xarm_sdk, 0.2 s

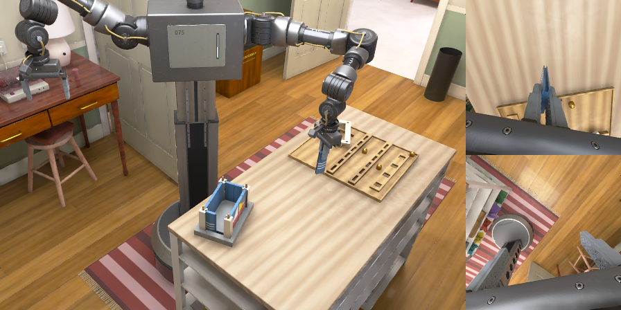R 344 -506 445, 0 0 -100, 0 -100 0, 110. L 444 444 206, 0 1 -100, -95 -30 0, 8. Base. Camera 1622 -82 1141, -79 12 -61, 13 99 3
right.set_servo_cartesian([344.1, -505.9, 444.8, -180.0, 0.0, 0.0])
right.set_gripper_position(850)
left.set_servo_cartesian([443.6, 444.1, 205.7, -179.8, 0.4, -72.7])
left.set_gripper_position(64)
base.move(0.0, 0.0, 0.0)

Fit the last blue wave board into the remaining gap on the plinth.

right.set_servo_cartesian([343.8, -506.0, 445.1, -180.0, 0.0, 0.0])
left.set_servo_cartesian([467.8, 392.2, 213.8, -179.9, 0.3, -79.7])
left.set_gripper_position(2)
base.move(0.1, 0.0, 0.0)
